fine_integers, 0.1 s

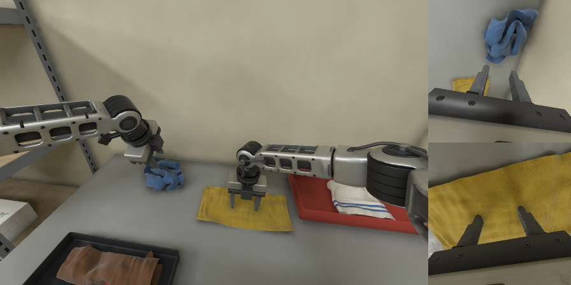R 526 -150 14, 0 0 -100, -25 -97 0, 67. L 595 120 181, 45 -12 -88, 85 -22 47, 39. Base. Head -6 32. Camera 129 -9 513, 85 -8 -52, -10 -100 0
52607,-14955,1427,31123,-3991,14,6696,59466,11985,18069,21552,16630,4112,3949,0,0,0,-999,5516

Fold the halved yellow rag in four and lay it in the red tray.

52604,-14935,1195,31117,-3994,17,6695,59442,11992,18047,21551,16631,4114,3949,-1,-2,-1,-995,5522
